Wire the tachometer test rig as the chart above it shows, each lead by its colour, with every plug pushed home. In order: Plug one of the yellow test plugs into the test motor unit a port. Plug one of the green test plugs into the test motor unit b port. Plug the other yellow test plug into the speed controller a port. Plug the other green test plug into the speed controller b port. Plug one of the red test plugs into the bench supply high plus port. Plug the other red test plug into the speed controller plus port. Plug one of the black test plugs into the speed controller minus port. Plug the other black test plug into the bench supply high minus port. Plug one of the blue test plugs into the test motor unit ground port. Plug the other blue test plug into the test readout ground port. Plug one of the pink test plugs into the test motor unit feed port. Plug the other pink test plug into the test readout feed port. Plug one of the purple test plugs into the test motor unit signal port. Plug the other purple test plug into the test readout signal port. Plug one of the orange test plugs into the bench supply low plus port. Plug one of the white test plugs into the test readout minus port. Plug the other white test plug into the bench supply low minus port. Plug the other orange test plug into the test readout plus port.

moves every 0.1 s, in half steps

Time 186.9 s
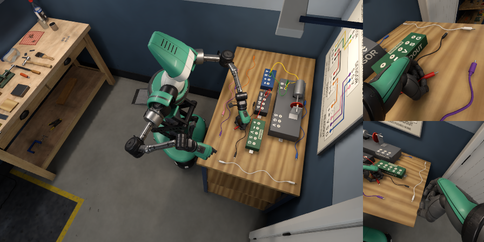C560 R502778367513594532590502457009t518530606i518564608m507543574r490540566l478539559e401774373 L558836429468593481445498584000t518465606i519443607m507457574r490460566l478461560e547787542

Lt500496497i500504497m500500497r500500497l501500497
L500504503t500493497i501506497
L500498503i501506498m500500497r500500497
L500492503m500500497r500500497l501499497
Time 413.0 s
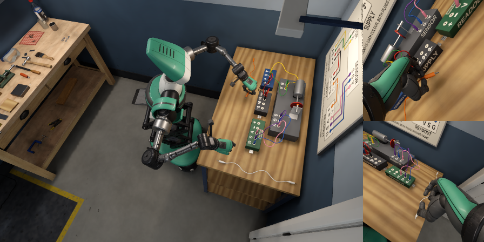C560 R526778373505594534598502479009t518530607i518564608m506544574r490540566l478539560e427775355 L582815485510599513420500560000t518464606i519444608m507455563r490457556l478458551e523778570

L510488483523522479500
L512488484523520479500
L510488483521520478500e509482481
L510488483519522477500
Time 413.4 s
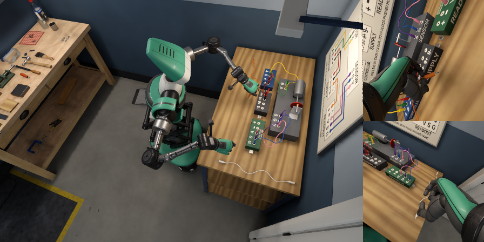C560 R526778373505594534598502479009t518530607i518564608m506544574r490540566l478539560e427775355 L585813482527593526430500572000t518464606i519444608m507455563r490457556l478458551e525775566

L510488483519522474500
L510490483519522474500
L510488483516520475500
L512490484516520475500
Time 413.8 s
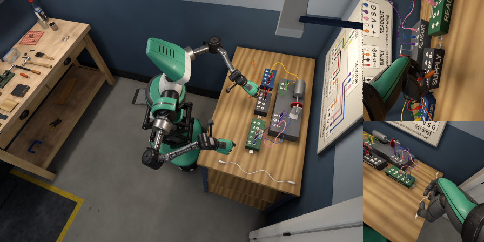C560 R526778373505594534598502479009t518530607i518564608m506544574r490540566l478539560e427775355 L588810478548582532442501582000t518463605i519446607m507455563r490457556l478458551e526773563

L510490483514520473500
L509490484514522473500
L509488484513522472500
L512490484511520471500
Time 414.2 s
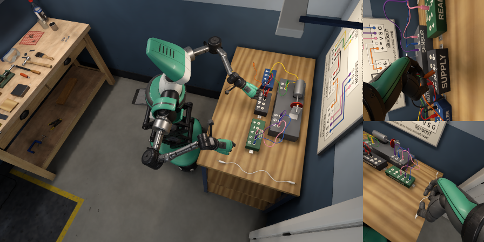C560 R526778372505594534598502479009t518530607i518564608m506544574r490540566l478539560e427775355 L591807475567567531456502590000t518463605i519446607m507455563r490457556l478458551e527773563

L510490483511520471500
L510490483510522473500e498498503
L511490485508520471500e497500508
L513490485507520470500
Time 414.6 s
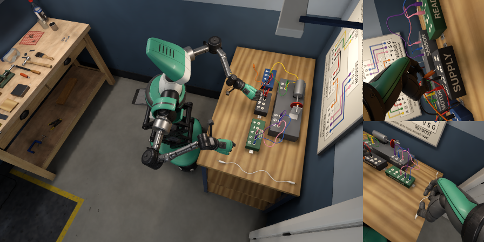C560 R526778372505594534598502479009t518530607i518564608m506544574r490540566l478539560e426775355 L595804471584549525470503595000t518463605i519446607m507455563r490457556l478458551e526773564

L519496484505516476500
L527500483503512482500
L536508482501508488500
L543510482
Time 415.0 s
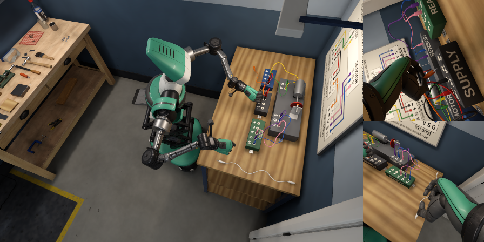C560 R526778373505594534598502479009t518530607i518564608m506544574r490540566l478539560e427775355 L600804467591536518479503598000t518463605i519446607m507455563r490457556l478458551e527776562

L539510484
L528508488t500495498i501505498
L516504495t500496499i500504499
Li500504498
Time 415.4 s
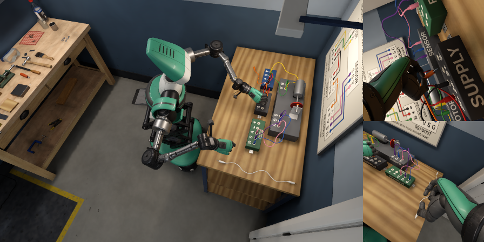C560 R526778372505594534598502479009t518530607i518564608m506544574r490540566l478539560e427775355 L607806465592536518480504598000t518463606i519446607m507455563r490457556l478458551e528777558

hold
Lt500495498i501505497
hold
hold
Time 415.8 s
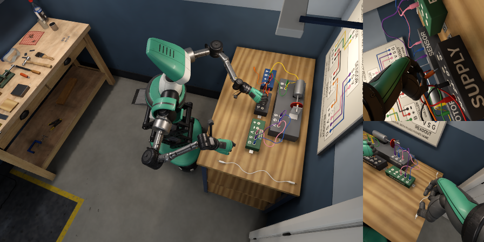C560 R526778373505594534598502479009t518530607i518564608m506544574r490540566l478539560e427775355 L607806465592536518480504598000t518463606i519446608m507455563r490457556l478458551e528777558

hold
hold
hold
L500500500505500494500
L501500498508500489500
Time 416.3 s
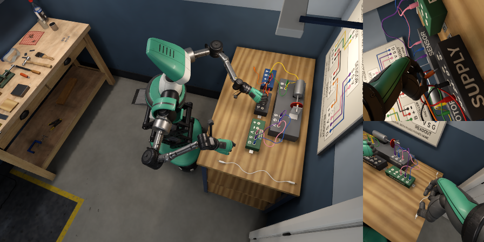C560 R526778373505594534598502479009t518530607i518564608m506544574r490540566l478539560e427775355 L607806465592534518480503598000t518463606i519446608m507455563r490457556l478458551e528777558

L503502500510500483500e502502494
L504502501511500478500
L504502501513500479500
L503502500509500484500
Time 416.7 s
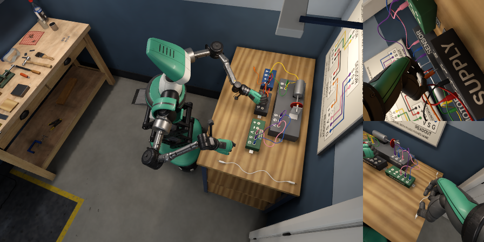C560 R526778372505594534598502479009t518530607i518564608m506544574r490540566l478539560e427775355 L608806465596520521480497598000t518463606i519446608m507455563r490457556l478458551e529778557

hold
L498500499502502497500
hold
L499500502500500500500
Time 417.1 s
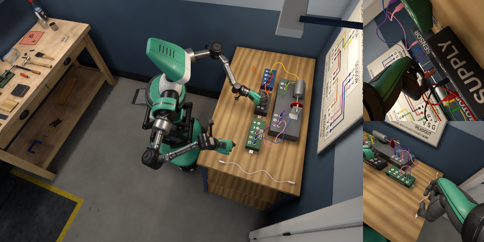C560 R526778373505594534598502479009t518530607i518564608m506544574r490540566l478539560e427775355 L608806465597515520480496598000t518463606i519446608m507455563r490457556l478458551e529779556

hold
hold
L500498500
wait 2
L500502500
L500506500498500499500
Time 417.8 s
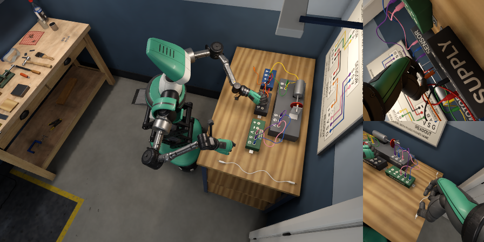C560 R526778373505594534598502479009t518530607i518564608m506544574r490540566l478539560e427775355 L608806465597516520480496598000t518463606i519446608m507455563r490457556l478458551e529779556

L500508500
L500506500
L498504499
L497506500
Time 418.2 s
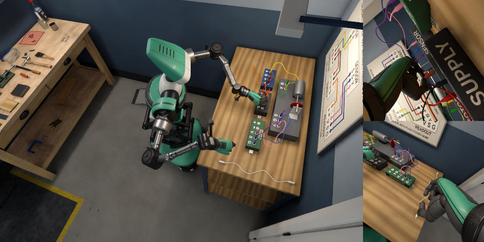C560 R526778373505594534598502479009t518530607i518564608m506544574r490540566l478539560e427775355 L608807465597515520480497598000t518463606i519446608m507455563r490457556l478458551e529781556

L497510500
L497510500
L498506499
hold
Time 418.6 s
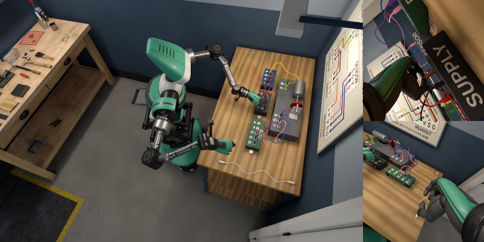C560 R526778373505594534598502479009t518530607i518564608m506544574r490540566l478539560e427775355 L608809465597515520480497598000t518463606i519446608m507455563r490457556l478458551e529782556

hold
hold
hold
L496502499
L490502497t501493497i501506497
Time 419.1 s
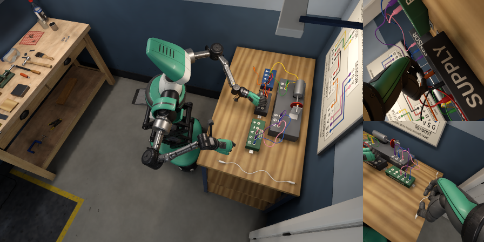C560 R526778373505594534598502479009t518530607i518564608m506544574r490540566l478539560e427775355 L608809465597515520480497598000t517463606i519446608m507455563r490457556l478458551e529782556

L487502498t501492496i501507496
L488504499t502491496i502508495
L493510500499500504500t502490495i502510494
L497514500499500509500t502489494i502511493
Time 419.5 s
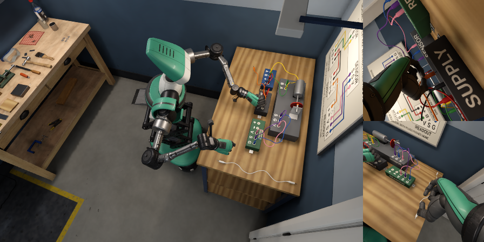C560 R526778372505594534598502479009t518530607i518564608m506544574r490540566l478539560e427775355 L605810464596517520480497598000t518462606i520446609m507455563r490457556l478458551e528782556

L500522500496500512500
L500524500495500514500
L499530502497498515500
L499536504497498518500
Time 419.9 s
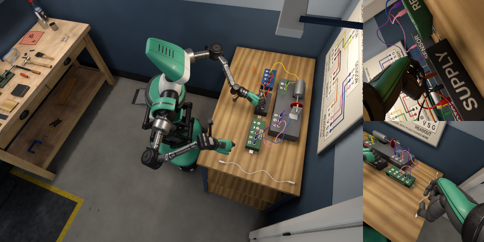C560 R525777373505594534598502479009t518530607i518564608m506544574r490540566l478539560e427775355 L605811464595525520479499598000t517462606i520446609m507455563r490457556l478458551e528782556

L500544503499500519500
L500550503499500519500e500502500
L500550503e500504500
L497540500501500508500
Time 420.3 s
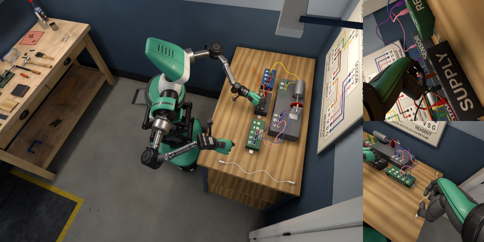C560 R525777373505594534598502479009t518530607i518564608m506544574r490540566l478539560e427775355 L605812464593532519479500598000t517463607i520446608m507455563r490457556l478458551e529780556

L499526502
L499510502
L500508500
L498508499
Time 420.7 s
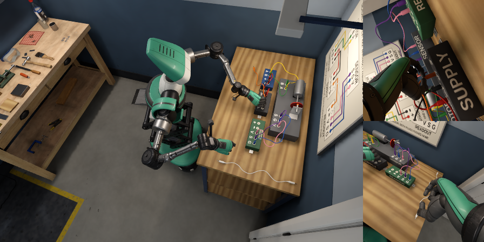C560 R526778373505594534598502479009t518530607i518564608m506544574r490540566l478539560e427775355 L606812464592534519480499598000t517463607i520446609m507455563r490457556l478458551e529779557

L497508500
hold
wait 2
Lt501492495i500508494m500500503r500501502l501501501
Lt500499498i499500497m500502507r500501504l500501503
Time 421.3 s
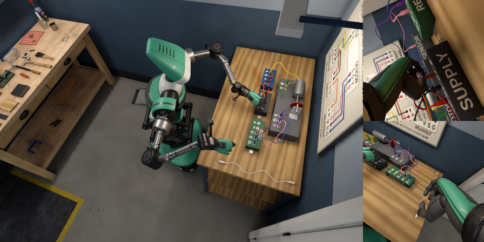C560 R526778373505594534598502479009t518530607i518564608m506544574r490540566l478539560e427775355 L605812464592534519480499598000t517463606i519446608m507456564r490458557l478459552e529779557

Lt501504500i499494499m500500508r500502507l501503506
Lt501505501i499492500m500500507l501502507
Lt501505501i499492501m500500505
Lt501504501i499497501m499500504r500500502l500500502
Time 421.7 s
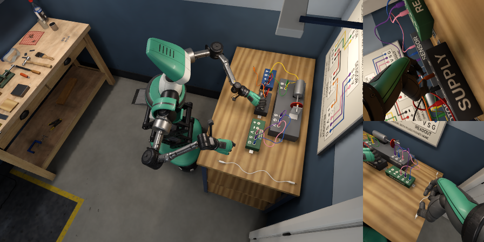C560 R526778372505594534598502479009t518530607i518564608m506544574r490540566l478539560e427775355 L605813464592534519480499598005t518467607i518438608m507457573r490459563l479461559e529779557

Lt501501500r500500502l500500501
L497498500i500501500
L487492498t500499500r500500502
L474486496r500501501
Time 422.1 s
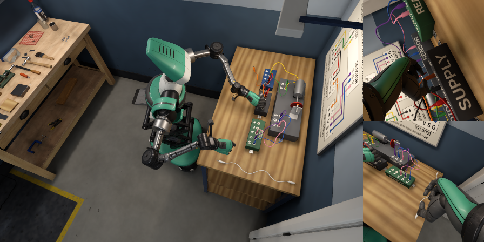C560 R526778373505594534598502479009t518530607i518564608m506544574r490540566l478539560e427775355 L603812464592534520480499598005t518468607i518438608m506456574r490459565l479461559e529779557

L459478492
L448470494t500503500i500498500
L443460503498496506500e497472510
L447454518499490512500
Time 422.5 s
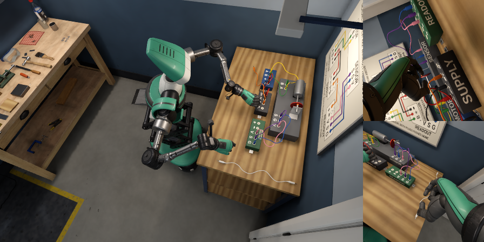C560 R526778373505594534598502479009t518530607i518564608m506544574r490540566l478539560e427775355 L593805463591536521478499598008t518470607i518437608m506456575r490460566l479461559e528776559

L458454537497484518500
L470458555493478522500
L477460565491476526500
L478460568492476529500
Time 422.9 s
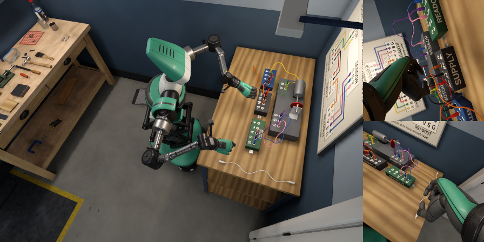C560 R526778372505594534598502479009t518530607i518564608m506544574r490540566l478539560e427775355 L586798473582549530466499594009t518470607i518436608m506456575r490460566l479461559e526770565

L480460567490474527500
L481462563490476525500
L486468554490480520500e483480527
L488476541494484515500e487480518
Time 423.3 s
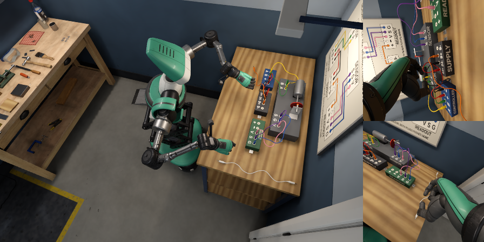C560 R526778373505594534598502479009t518530607i518564608m506544574r490540566l478539560e427775355 L581790487565566537451499587009t518470607i518436608m506456575r490460566l479461559e522766572

L493486522
L497496508499496504500
hold
L501500498500500500500
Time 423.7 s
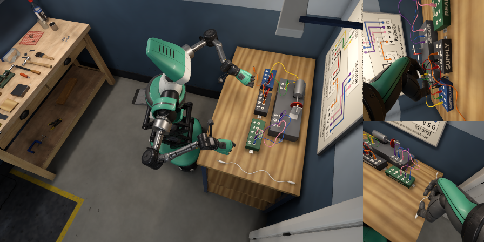C560 R526778372505594534598502479009t518530607i518564608m506544574r490540566l478539560e427775355 L580789489562568539449498586009t518470607i518436608m506456575r490460566l479461559e521765573

hold
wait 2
B497496500
B493489500
B488480500
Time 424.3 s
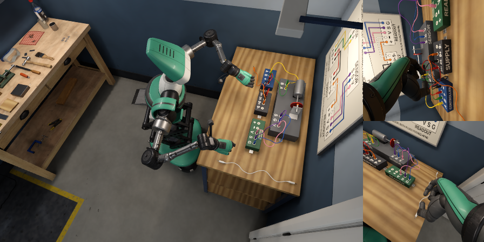C560 R526778372505594534598503479009t518530607i518564608m506544574r490540566l478539560e425775354 L580790489562568539449498586009t518470607i518436608m506456575r490460566l479461559e519765572

B483473500
B479467499
B476463499
B475460499
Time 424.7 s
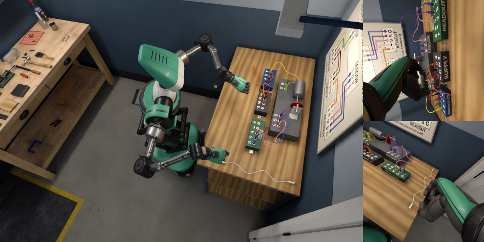C560 R515778359505594534598502478009t518530607i518564608m506544574r490540566l478539560e415775342 L569789475563568538449498586009t518470607i518436608m506456575r490460566l479461559e510765560

B474459500
L500498500 B474459500
B475461500
B478464499
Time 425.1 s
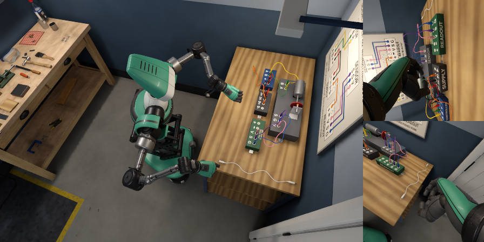C560 R501778343505594534598502478009t518530607i518564608m506544574r490540566l478539560e402775326 L556789459563568539449498586009t518470607i518436608m506456575r490460566l479461559e497765544

B481470499
B485477500
B490484500
B496492500
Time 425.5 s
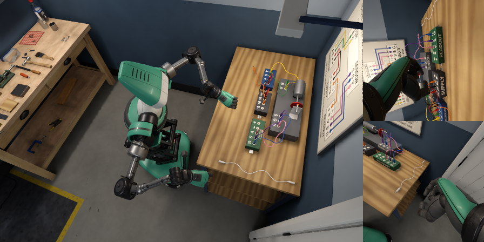C560 R493778333505594534598502478009t518530607i518564608m506544574r490540566l478539560e394775317 L548789450563567539449498586009t518470607i518436608m506456575r490460566l479461559e489765534

hold
hold
hold
hold
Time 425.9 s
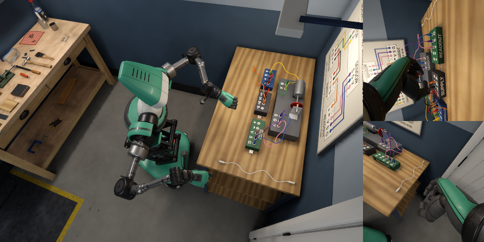C560 R494778333505594534598503478009t518530607i518564608m506544574r490540566l478539560e394775316 L548790450563568538449498586009t518470607i518436608m506456575r490460566l479461559e489765534

hold
hold
hold
hold
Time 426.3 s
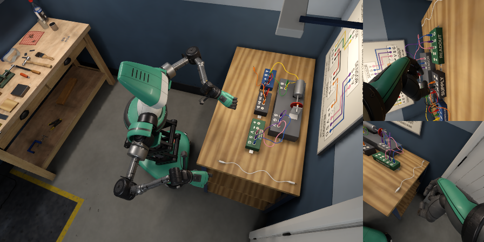C560 R493778333505594534598502478009t518530607i518564608m506544574r490540566l478539560e394775316 L548789449563568538449498586009t518470607i518436608m506456575r490460566l479461559e489765534

hold
hold
R506508505500492500500 L494496515496494505500
R517518510503482500500 L491494533493488512500
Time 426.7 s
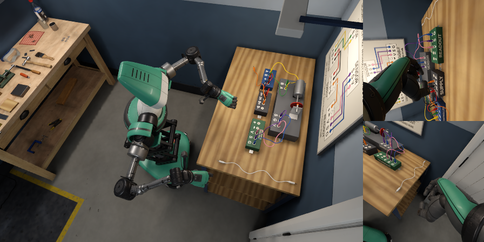C560 R494779334504594534598503482009t518530607i518564608m506544574r490540566l478539560e394775316 L547789451560570539447498585009t518470607i518436608m506456575r490460566l479461559e488765534

R529526518503474500500 L485492551490482517500
R535532523503468500500 L481490563485478521500
R540536524504464498500 L479488569483476523500
R540538524504464498500 L478488571481474523500
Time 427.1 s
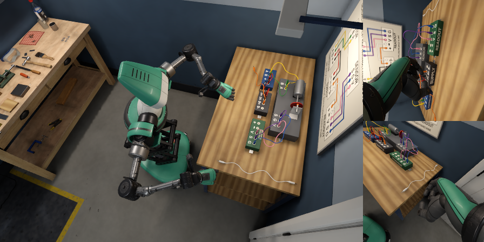C560 R501786338496593537600502506009t518530607i518564608m506544574r490540566l478539560e400773315 L542787465543582539435499576009t518470607i518436608m506456575r490460566l479461559e483765542

R540538524506464499500 L478488571481474523500
R538538525504462501500 L480488572479474522500
R538540525503462500500 L480488572480474520500e454500546
R538538525503462500500 L480488572479474519500e452500542
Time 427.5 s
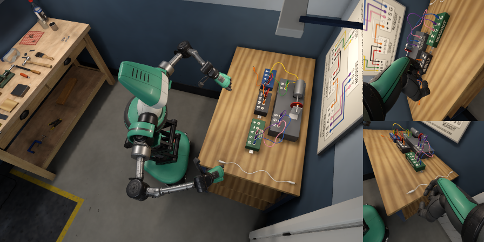C560 R509794344485592536594503533009t518530607i518564608m506544574r490540566l478539560e412772314 L537786479523592531422499562009t518470607i518436608m506456575r490460566l479461559e474766551

R540538524504464501500 L478488571477474518500e452506539
R540536524504464501500 L478488571477474518500e447504538
R537542524503462502500 L477490572477474518500
R540536524503462500500 L480486572474474516500
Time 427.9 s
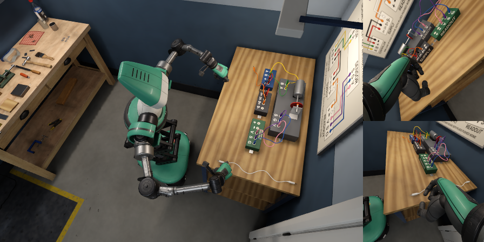C560 R516801348475591534584503555009t518530607i518564608m506544574r490540566l478539560e427772315 L532783492509598519413498549009t518470607i518436608m506456575r490460566l479461559e463767560

R540540524502464501500 L479490573475476514500
R540538524502464501500 L479488573473476513500
R538540525503462502500e586504535 L478488571473474513500
R538540525503462502500 L478488571473474510500
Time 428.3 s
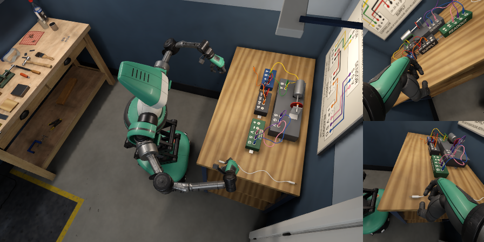C560 R524810353465590527565503576009t518530607i518564608m506544574r490540566l478539560e444773321 L527781506498600500406498533009t518470607i518436608m506456575r490460566l479461559e449770566

R540538524502464501500 L478488571472474507500
R538540525502464501500 L477490572472474507500
R535542523500466503500 L477490572472476507500
R530542520500472503500 L480490567474478506500
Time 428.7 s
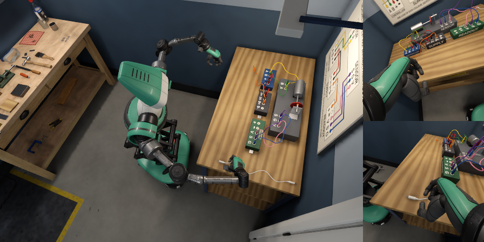C560 R532819358456588517541503591009t518530607i518564608m506544574r490540566l478539560e462776334 L522779522495597476401498513009t518470607i518436608m506456575r490460566l479461559e435772570

R519538514502480501500 L483492557478480503500
R510532507500488500500 L485492541483484503500
R504518501 L492494521492492501500
L498498506497498500500
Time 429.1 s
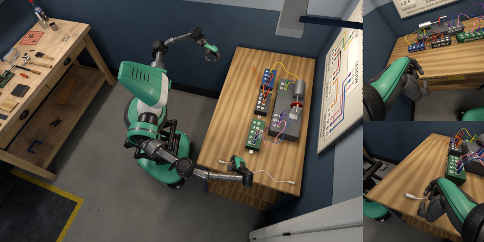C560 R534825359455588514534502594009t518530607i518564608m506544574r490540566l478539560e470779343 L519777529496594466400498504009t518470607i518436608m506456575r490460566l479461559e427773570

L500500500
hold
hold
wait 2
R491508509
